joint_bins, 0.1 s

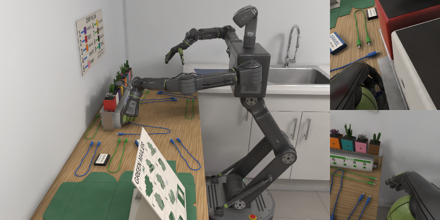R joints -3 99 15 127 -97 54 -111, 427 -299 200, 12 41 -90, 96 -27 0, 96, tips 15 -12 123, 21 106 124, 4 106 125, -13 107 122, -28 104 102. L joints 83 15 -95 46 57 -82 141, 690 224 16, 41 -15 -90, 8 -98 20, 0, tips 11 -38 104, 18 -58 108, 6 -45 63, -10 -43 56, -22 -42 51. Torso joints 434. Base. Camera 377 1712 764, 5 -91 -41, -100 -5 -1

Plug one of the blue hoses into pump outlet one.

129 127 128 128 128 129 128 255 128 128 128 128 128 128 128 128 128 128 128 128 128 128 128 128 134 128 138 127 128 129 0 126 132 131 127 125 131 128 128 128 128 128 128 128 128 128 128 128 128 128
